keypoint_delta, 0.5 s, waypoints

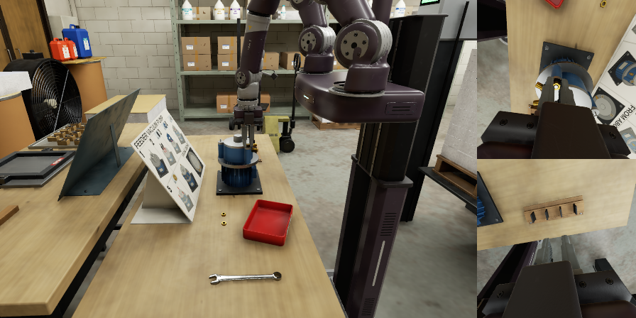R 71 295 1306, 0 100 0, -4 0 100, 20. L 31 343 936, 1 100 0, -100 1 -7, 12. Base. Camera 534, 0 40 92, 100 1 0

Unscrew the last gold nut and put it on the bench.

R500500500 L501500502488501487513501511 B500500500
